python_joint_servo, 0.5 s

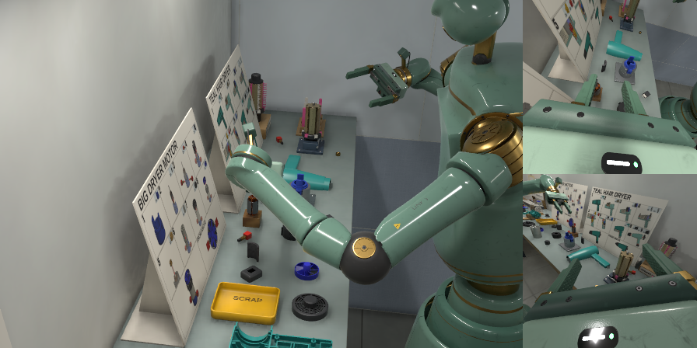R joints -29 31 61 119 -71 79 -113, 345 -437 185, 79 61 -7, 59 -70 40, 110. L joints 67 36 -47 91 -98 82 -77, 556 71 149, -2 -86 -51, -100 2 0, 45. Torso joints 225. Base. Camera 384 1412 851, 11 -88 -46, -99 -14 3
right.servo_j([-0.511, 0.538, 1.073, 2.083, -1.236, 1.370, -1.979])
right.gripper.move(0.110)
left.servo_j([1.170, 0.626, -0.821, 1.592, -1.703, 1.439, -1.338])
left.gripper.move(0.045)
torso.move(0.225)
base.move(0.000, 0.000, 0.000)

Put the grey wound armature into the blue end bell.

right.servo_j([-0.511, 0.539, 1.072, 2.081, -1.236, 1.372, -1.980])
left.servo_j([1.244, 0.547, -0.895, 1.455, -1.763, 1.453, -1.355])
left.gripper.move(0.048)
